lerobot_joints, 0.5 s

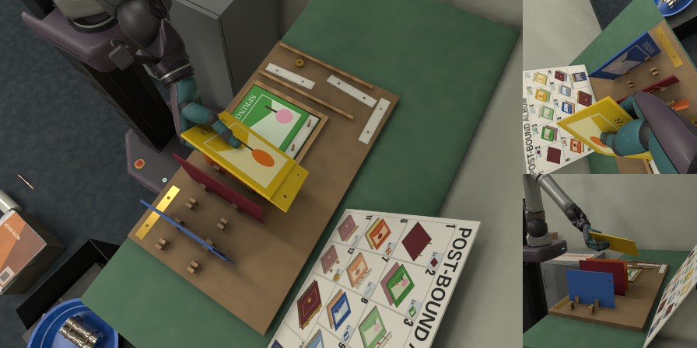R joints 42 18 32 124 56 -20 73, 566 -146 247, 97 8 -22, -11 -67 -74, 1, tips 16 39 124, 21 54 126, 4 55 124, -13 54 121, -27 52 109. Torso joints 717. Base. Camera 741 -293 702, -21 27 -94, 84 53 -4
{"j1.pos": 41.9, "j2.pos": 17.6, "j3.pos": 31.8, "j4.pos": 123.7, "j5.pos": 55.9, "j6.pos": -20.5, "j7.pos": 72.9, "grip.pos": 1, "thumb_x.pos": 15.5, "thumb_y.pos": 38.8, "thumb_z.pos": 124.4, "index_x.pos": 21.4, "index_y.pos": 54.1, "index_z.pos": 125.5, "middle_x.pos": 4.4, "middle_y.pos": 54.5, "middle_z.pos": 124.5, "ring_x.pos": -12.9, "ring_y.pos": 54.2, "ring_z.pos": 120.9, "little_x.pos": -27.3, "little_y.pos": 52.4, "little_z.pos": 109.1, "t1.pos": 717.0, "forward.pos": 0.0, "left.pos": 0.0, "turn_left.pos": 0.0}

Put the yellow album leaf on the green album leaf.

{"j1.pos": 41.3, "j2.pos": 16.6, "j3.pos": 45.2, "j4.pos": 132.0, "j5.pos": 62.3, "j6.pos": -15.6, "j7.pos": 94.9, "grip.pos": 0, "thumb_x.pos": 16.2, "thumb_y.pos": 52.3, "thumb_z.pos": 119.8, "index_x.pos": 20.4, "index_y.pos": 46.8, "index_z.pos": 122.9, "middle_x.pos": 4.3, "middle_y.pos": 51.6, "middle_z.pos": 123.9, "ring_x.pos": -12.6, "ring_y.pos": 53.0, "ring_z.pos": 121.1, "little_x.pos": -27.1, "little_y.pos": 51.9, "little_z.pos": 109.0, "t1.pos": 717.9, "forward.pos": 0.0, "left.pos": 0.1, "turn_left.pos": 0.0}
